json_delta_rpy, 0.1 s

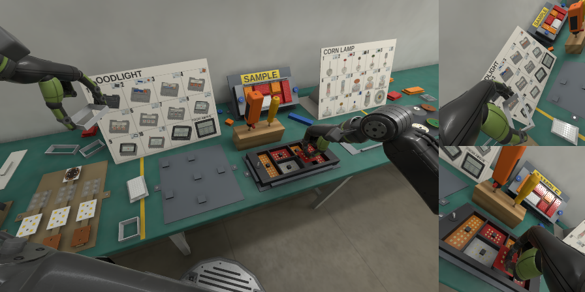R 508 -198 78, -7 2 -100, 86 50 -4, 1, tips 15 35 124, 16 58 125, 7 45 63, -10 43 56, -22 42 51. L 341 383 273, -1 0 -100, -100 0 1, 74, tips 16 -3 125, 23 -93 126, 7 -92 125, -10 -43 56, -22 -42 51. Base. Head 12 48. Camera 98 17 507, 65 14 -74, 21 -98 0

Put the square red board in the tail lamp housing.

{"right": {"position": {"x": 0.7, "y": -3.1, "z": -6.3}, "grip": 0.00}, "left": {"grip": 0.62}}
